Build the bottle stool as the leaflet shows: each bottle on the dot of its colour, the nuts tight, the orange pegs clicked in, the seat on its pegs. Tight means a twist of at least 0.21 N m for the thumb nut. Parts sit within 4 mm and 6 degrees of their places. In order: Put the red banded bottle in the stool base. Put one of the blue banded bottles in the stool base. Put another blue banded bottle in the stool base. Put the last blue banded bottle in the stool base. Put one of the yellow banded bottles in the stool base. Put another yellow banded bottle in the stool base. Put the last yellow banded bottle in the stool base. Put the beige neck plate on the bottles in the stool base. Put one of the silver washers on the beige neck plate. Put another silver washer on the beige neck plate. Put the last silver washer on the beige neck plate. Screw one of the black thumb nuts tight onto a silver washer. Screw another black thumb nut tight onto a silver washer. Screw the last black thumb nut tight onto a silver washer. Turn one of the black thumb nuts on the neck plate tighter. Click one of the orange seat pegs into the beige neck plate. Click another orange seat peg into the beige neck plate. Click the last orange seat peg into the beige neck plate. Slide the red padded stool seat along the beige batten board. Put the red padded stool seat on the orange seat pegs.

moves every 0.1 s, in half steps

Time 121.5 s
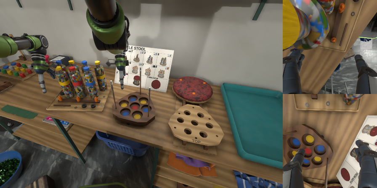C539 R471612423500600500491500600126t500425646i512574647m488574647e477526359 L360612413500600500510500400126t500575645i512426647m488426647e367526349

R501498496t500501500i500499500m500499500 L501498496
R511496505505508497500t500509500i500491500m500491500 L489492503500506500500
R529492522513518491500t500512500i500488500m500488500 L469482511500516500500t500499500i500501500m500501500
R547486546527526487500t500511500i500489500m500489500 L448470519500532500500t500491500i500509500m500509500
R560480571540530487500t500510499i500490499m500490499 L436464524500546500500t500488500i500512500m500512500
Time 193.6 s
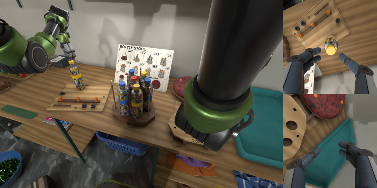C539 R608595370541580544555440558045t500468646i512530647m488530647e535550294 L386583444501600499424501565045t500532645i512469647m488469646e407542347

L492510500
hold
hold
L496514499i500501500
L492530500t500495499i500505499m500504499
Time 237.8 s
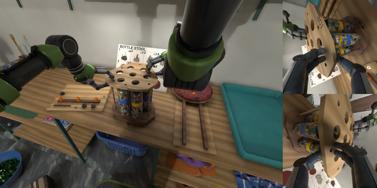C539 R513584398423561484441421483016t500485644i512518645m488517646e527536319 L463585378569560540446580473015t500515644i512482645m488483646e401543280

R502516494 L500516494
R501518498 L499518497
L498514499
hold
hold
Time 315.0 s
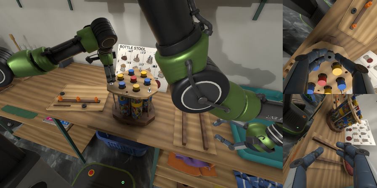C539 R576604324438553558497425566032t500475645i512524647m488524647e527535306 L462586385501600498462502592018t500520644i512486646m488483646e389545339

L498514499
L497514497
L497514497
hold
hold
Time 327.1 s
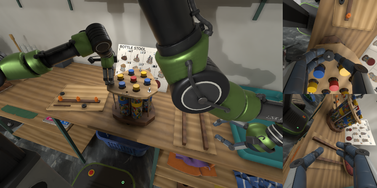C539 R576604324438553558497425566032t500475645i512524647m488524647e527536306 L463589386500600499509501600019t500517643i512480646m488483646e382546337

L497498497503628497500t500478489i500521491m500519492
L496496499503620497500t500483492i500516494m500514494
L496496501503584497500t500494498i500506499m500505499
L496496501501538496500t500501500i500499500m500499500
L496496501501474498500t500502500i500498500m500498500
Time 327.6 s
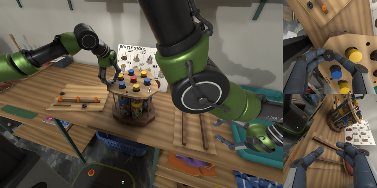C539 R576604324438553558497425566032t500475645i512524647m488524647e527536306 L463589386500600500573501568021t500519644i512479646m488482646e375546333

L493498502500422500500t500503500i500497500m500497500
L495498503500390500500i500497500
L496498501500378500500i500498500m500498500
L498498499502374501500
L498498499502372501500
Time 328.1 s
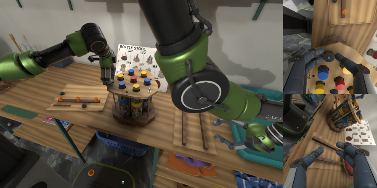C539 R576604324438553557497425566032t500475645i512524647m488524647e528535306 L462589386501600499508501600027t500522644i512476646m488478646e381546336

L498498499502372501500
L498498499501380503500t500499502i500503501m500503501
L496498499499416502500i500504501m500499501
L496498499499462502500t500498501
L497498497499526502500t500498499i500502499m500503499
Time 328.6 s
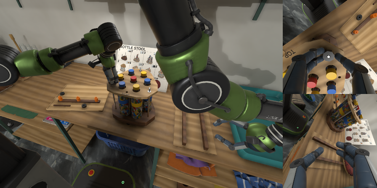C539 R576604324438553557497425566032t500475645i512524647m488524647e527535306 L462589386501600500439500579026t500521645i512478647m488478647e392545341

L499498497500580500500t500490496i500509497m500510497
L498500499500612500500t500482492i500516494m500517494
L498500499500624500500t500479490i500518493m500517493
L498498499503626499500t500478489i500518493m500518493
L499498497503626499500t500479490i500517493
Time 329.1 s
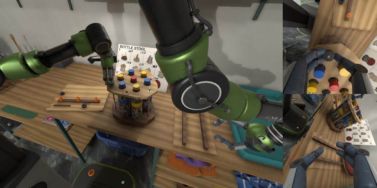C539 R576604324438553558497425566032t500475645i512524647m488524647e527536306 L463589386500600499509501600018t500517643i512481646m488482645e382546337

L497498497501626498500
L497496497501620496500t500484493i500513495m500514495
L496496499501586496500t500494498i500504499m500505499
L496496499503546497500t500501500i500499500m500499500
Lt500502500i500498500m500498500
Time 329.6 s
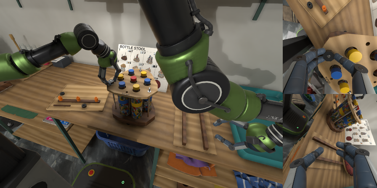C539 R576604324438553558497425566032t500475645i512524647m488524647e527535306 L463589386500600499574501567020t500518644i512480646m488481646e375546333

Lt500503500i500497500m500497500
hold
Li500498500m500498500
hold
L496500499500492500500m500499499
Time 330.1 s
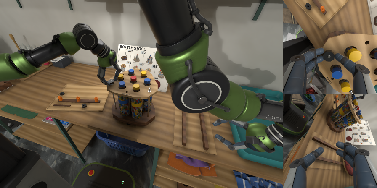C539 R576604324438553557497425566032t500475645i512524647m488524647e528535306 L463589386500600500575500566027t500521644i512477646m488478646e374546333

L496500499500458500500
L496502499498418499500
L496500501500388500500t500501500m500499500
L497498501500376500500t500502501i500499500m500499501
L497498501502374501500
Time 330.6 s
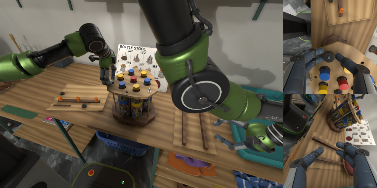C539 R576604324438553558497425566032t500475645i512524647m488524647e528535306 L462589386500600499517501599029t500523644i512476646m488476646e379546335

L498498499502374501500t500502501m500499501
L498498499502374501500t500502501
L496498499499380502500t500498501i500503501m500503501
L496498499499416502500t500496500m500504500
L496498499499462502500t500495500i500504500m500505500
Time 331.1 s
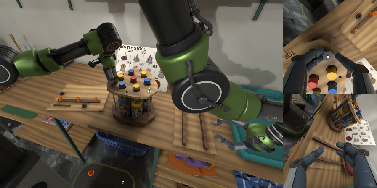C539 R576604324438553557497425566032t500475645i512524647m488524647e527535306 L462589386501600500440500580026t500522645i512478647m488478647e392545340

L497498497499528502500t500499500i500501500m500501500
L499498497500580500500t500493498i500506498m500507498
L498500499500612500500t500484493i500514495m500514495
L496500499500624500500t500478490i500518493m500518493
L498498499501626498500t500480491
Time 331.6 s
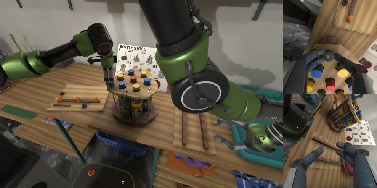C539 R576604324438553558497425566032t500475645i512524647m488524647e527536306 L463589386500600499500501600020t500518644i512480646m488481646e385546338

L497498497503628499500t500479490i500518493m500519493
L497498497503628497500t500478490i500519493
L496496499503620497500t500483493i500514495m500515495
L496496499503584497500t500494498i500505499m500505499
L496496501503538497500t500501500i500499500m500499500
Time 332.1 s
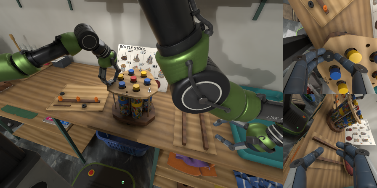C539 R576604324438553558497425566032t500475645i512524647m488524647e527536306 L463589386500600500572500569021t500519644i512480646m488481646e375546334

L494498500501476498500t500502500i500497500m500498500
L493498502500424500500t500502500i500496500m500496500
L496500501500390500500t500502500i500497500
L498498499500376500500
L500498500500374500500
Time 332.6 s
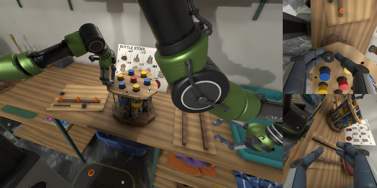C539 R576604324438553557497425566032t500475645i512524647m488524647e528535306 L462589386500600499517501598028t500522645i512477646m488477646e379546335

L498498499502374501500t500502500
L498498499502374501500t500503500i500499500m500499500
L496498499501380503500t500498501i500503501m500504500
L496498499499414502500i500504501m500505500
L496498499499462502500
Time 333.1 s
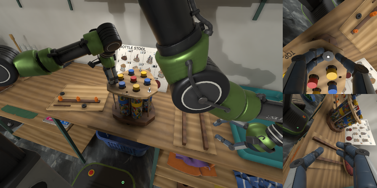C539 R576604324438553557497425566032t500475645i512524647m488524647e527535306 L462589386501600500439500580026t500521645i512478647m488479647e392545340

L497498497499528502500t500498499i500503499m500502499
L499498497500580500500t500489496i500509497m500509497
L498500499500612500500t500481491i500516493m500515494
L496500499500624500500t500478489i500521492m500518493
L496498499501626498500t500480490i500519492
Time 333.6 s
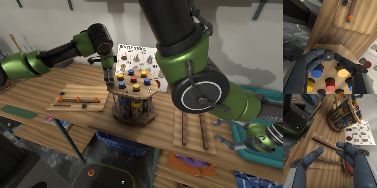C539 R576604324438553558497425566032t500475645i512524647m488524647e527536306 L463589386500600499499501600018t500517643i512480646m488482645e385546338

L496498499501628498500t500479490i500521492m500518493
L496496499503628499500t500478490i500522492m500519493
L494496498503620497500t500483493i500517494m500514495
L494496500503586497500t500494498i500506499m500505499
L494496500503546497500t500501500i500499500m500499500
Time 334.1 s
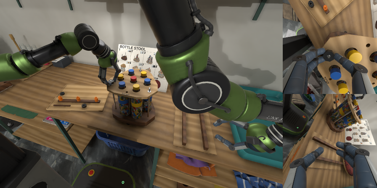C539 R576604324438553558497425566032t500475645i512524647m488524647e527536306 L463589386500600499573501569020t500518644i512480647m488482646e375546334

Lt500502500i500497500m500498500
L495498503t500502500i500496500m500496500
hold
Lt500501499i500499499
hold
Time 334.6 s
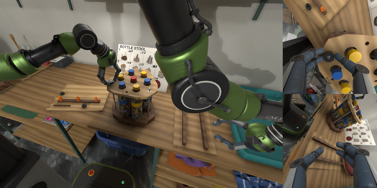C539 R576604324438553557497425566032t500475645i512524647m488524647e527535306 L463589386500600500575500566026t500521644i512476646m488478646e374546333

L499500497500494500500
L497500497500458500500m500500499
L496500499498418499500i500500501
L496498501500388500500
L497498501500378500500t500499500
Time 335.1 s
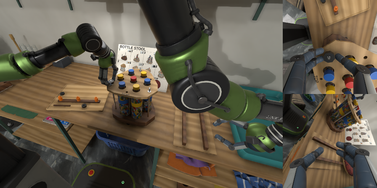C539 R576604324438553558497425566032t500475645i512524647m488524647e528535306 L462589386500600499536501593027t500521643i512476646m488478645e377546334

L498498499502374501500t500500501m500499501
L498498499502374501500
L498498499501372503500
L496498499499380502500t500499502i500504500m500502501
L496498499499416502500i500505500m500504500
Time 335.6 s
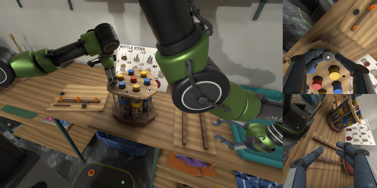C539 R576604324438553557497425566032t500475645i512524647m488524647e528535306 L462589386501600500446501584026t500521645i512478647m488477646e390545340

L496498499499462502500t500498501i500505500m500504500
L498498499500526500500t500498499i500502499m500502499
L500498500500580500500t500489496i500509497m500508498
L498498499500612500500t500482492i500516494m500514495
L496498499500624500500t500478489i500520492m500518493
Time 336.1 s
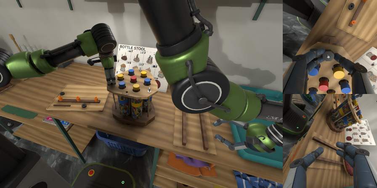C539 R576604324438553558497425566032t500475645i512524647m488524647e527536306 L462589386500600499480501598019t500517644i512480646m488481646e387546339

L496498499501628498500t500480491i500519493
L497498497503628499500i500519493
L497496497503628499500m500517494
L494496498503620497500t500485494i500514495m500513496
L494496500503586497500t500495498i500504499m500504499
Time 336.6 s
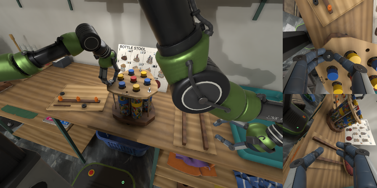C539 R576604324438553558497425566032t500475645i512524647m488524647e527536306 L463589386500600499566501575019t500517644i512481646m488482646e376546334

L494496500503540497500t500500499i500499500m500499500
L494498500501476498500t500501500i500497500m500497500
L493498502500422500500t500502500i500496500m500496500
L495498503500390500500t500502500i500496500
L497498501500378500500i500498500
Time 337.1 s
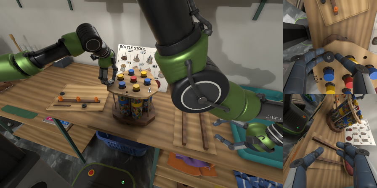C539 R576604324438553557497425566032t500475645i512524647m488524647e527535306 L462589386500600499536501593027t500521644i512477646m488477646e377546334

L498498499500374500500t500500499
L499498497502374501500
L499498497502374501500
L498498499499380502500t500500502i500503501m500499501
L498498499499416502500t500499502i500504500
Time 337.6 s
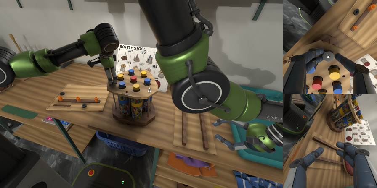C539 R576604324438553558497425566032t500475645i512524647m488524647e528535306 L462589386501600500446501584027t500521645i512477647m488476647e390545339

L496498499499462502500i500505500
L496498499500528500500t500499499i500503499m500504499
L498498499500580500500t500489495i500510496m500512496
L499498497500612500500t500478490i500519493m500520493
L499500497500622500500t500471484i500526488m500524490
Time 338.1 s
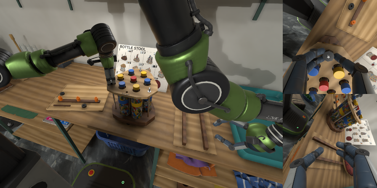C539 R576604324438553558497425566032t500475645i512524647m488524647e527536306 L462589386500600499481501598020t500517644i512480646m488481645e387546338

L498498499501626498500i500525489m500522491
L496498499501628498500t500472485i500526489m500523491
L497498497503628499500
L495496496503620497500t500479490i500520493m500518494
L494496498503586497500t500492497i500507498m500506498
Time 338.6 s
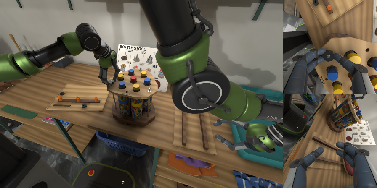C539 R576604324438553558497425566032t500475645i512524647m488524647e527536306 L463589386499600499567501574019t500518643i512481646m488481645e376546334

Lt500501500i500499500m500499500
Lt500501500i500497500m500497500
Lt500501500i500497500m500497500
hold
hold
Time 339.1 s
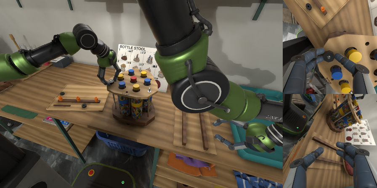C539 R576604324438553557497425566032t500475645i512524647m488524647e527535306 L462589386500600500575500566026t500521644i512478646m488478646e374546333

Lt500500499
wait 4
L497498497t500499500
hold
hold
L499500497500458500500
L497500497500416500500
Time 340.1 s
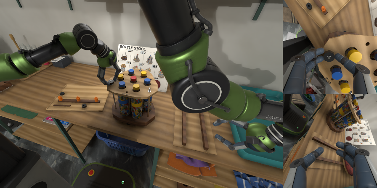C539 R576604324438553557497425566032t500475645i512524647m488524647e528535306 L462589386500600499571500570027t500521643i512477646m488477646e375546333

L498500499500386500500
L497498501500376500500t500498500
L497498501502374501500
L498498499502374501500
L499498497502374501500t500498499
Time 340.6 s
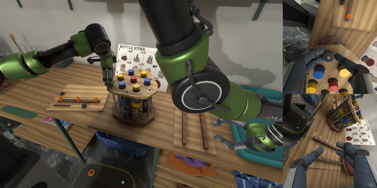C539 R576604324438553557497425566032t500475645i512524647m488524647e528535306 L462589386500600499489501599025t500520643i512477646m488477646e384546337

L496498499500380500500t500504502i500503501m500502501
L496498499499416502500t500505502i500504500m500503501
L496498499499464502500i500504500m500503501
L498498499499528502500t500496499i500504498m500503499
L500498500500580500500t500482493i500514495m500513495
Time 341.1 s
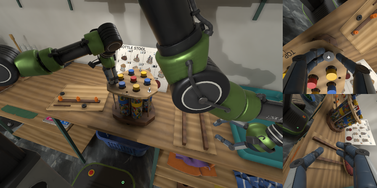C539 R576604324438553557497425566032t500475645i512524647m488524647e527536306 L462589386500600500443501582027t500523645i512479647m488480647e392545340

L498498499500612500500t500471486i500523490m500522490
L496498499501624498500t500472485i500526488m500522490
L496498499503626499500t500472486i500527489m500522491
L497496497503626499500i500527489m500522491
L497496497503628497500t500473487
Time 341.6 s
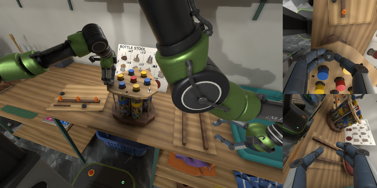C539 R576604324438553558497425566032t500475645i512524647m488524647e527536306 L463590386499600499528501596018t500517643i512481646m488483645e379546336

L496496499501622496500t500479490i500520492m500517493
L496496499503586497500t500492497i500507498m500505498
L496496501503538497500t500500499i500499500m500499500
L496498501501474498500t500501500i500498500m500498500
L496498501501422498500t500502500i500497500m500497500
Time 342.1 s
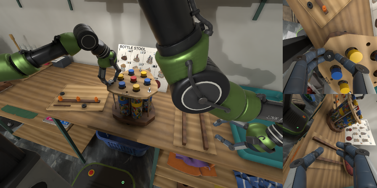C539 R576604324438553558497425566032t500475645i512524647m488524647e527535306 L463589386500600499570501571022t500520643i512480646m488482645e375546333

L496498501500390500500
L496498501500378500500
L497498501502374501500t500499499
L498498499502372501500
L498498499502372501500t500499500
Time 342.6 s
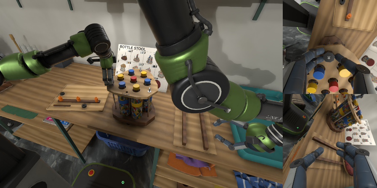C539 R576604324438553557497425566032t500475645i512524647m488524647e528535306 L462589386501600499488501599026t500521643i512477646m488479646e384546337

L498498499500380500500t500501503i500504500m500502501
L498498499499416502500t500505503m500503501
L496498499499464502500t500493498i500508497m500507498
L496498499499528502500t500479491i500517494m500517494
L498498499500580500500t500470484i500524489m500524489
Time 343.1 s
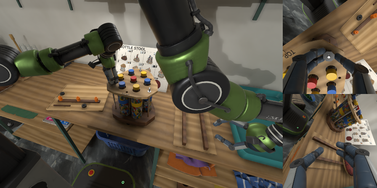C539 R576604324438553557497425566032t500475645i512524647m488524647e527536306 L462589386500600500443500582020t500518643i512481646m488481646e392545340

L498498499500612500500t500475487
L499496497501624498500t500474487i500526489m500525490
L499496497503628499500m500524490
L499496497503628499500
L497496497503628499500i500524490
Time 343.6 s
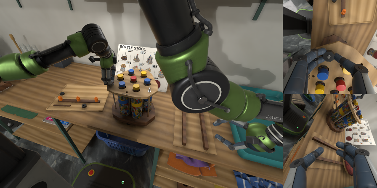C539 R576604324438553558497425566032t500475645i512524647m488524647e527535306 L463590386499600499528501596017t500517643i512483646m488483646e379546336

L497496497501620496500t500481491i500518493m500517493
L496496499501586496500t500493497i500506498m500506498
Lt500501500i500499500m500499500
Lt500501500i500498500m500498500
L497496501501506498500t500502500i500497500m500497500
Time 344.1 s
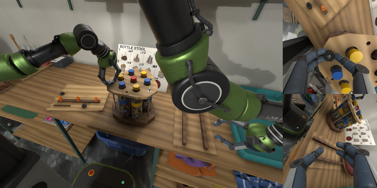C539 R576604324438553558497425566032t500475645i512524647m488524647e527535306 L463589386500600499575500566022t500520643i512481646m488481646e374546333

hold
Li500498500m500498500
hold
L497500497t500499500
hold
L497500497500476500500m500501499
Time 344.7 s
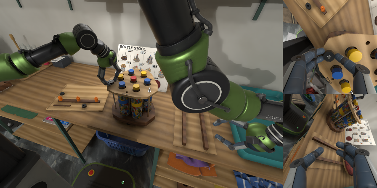C539 R576604324438553557497425566032t500475645i512524647m488524647e528535306 L463589386500600499576500565025t500521643i512478646m488478646e374546333

L496500499500436500500
L496500499500400500500
L496500501502382501500
L497498501502376501500
L498498499502374501500t500498499
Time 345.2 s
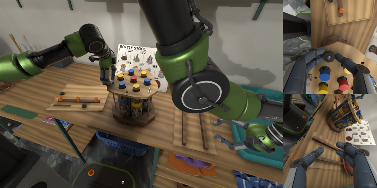C539 R576604324438553558497425566032t500475645i512524647m488524647e528535306 L462590386500600499518501598025t500521643i512478646m488478645e380546336

L498496499500372500500
L498498499500372500500
L496498499499396502500t500505502i500504500m500502501
L496498499499438502500
L498498499499496502500t500499501i500503499m500502500
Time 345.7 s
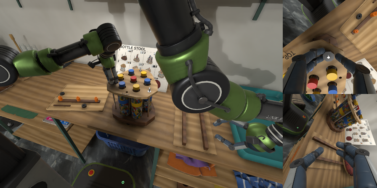C539 R576604324438553557497425566032t500475645i512524647m488524647e527535306 L462589386501600500439501580027t500523644i512480646m488478646e392545340

L498498499500556500500t500484495i500512496m500512496
L498498499500598500500t500472487i500521491m500521491
L498498499500620500500t500472485i500524489m500523490
L498498499503626499500t500472485i500525489m500524490
L499496497503628499500t500473486m500524490
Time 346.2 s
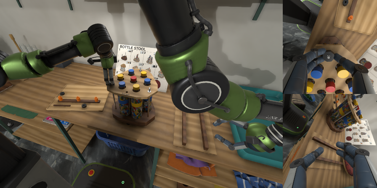C539 R576604324438553557497425566032t500475645i512524647m488524647e527536306 L462590386500600499499501600018t500517643i512482645m488481645e383546337

L497496497503628499500
L497496497503628499500
L496496499501606496500t500486494i500512496m500512496
L496496499501564496500t500499500i500499500m500499500
L496496499501506496500t500501500i500498500m500498500
